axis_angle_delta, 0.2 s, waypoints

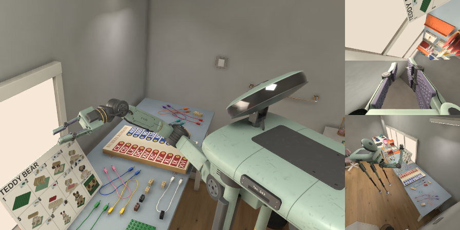R 580 488 1209, -17 98 -11, -77 -20 -60, 26. Base. Camera -280 720 1749, 68 -57 -47, -61 -79 7

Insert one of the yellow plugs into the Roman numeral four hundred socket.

position: -0.9 -1.5 -4.3; rotation: -0.99 -0.14 -0.05 10.1
base: 0.0 0.0 0.0
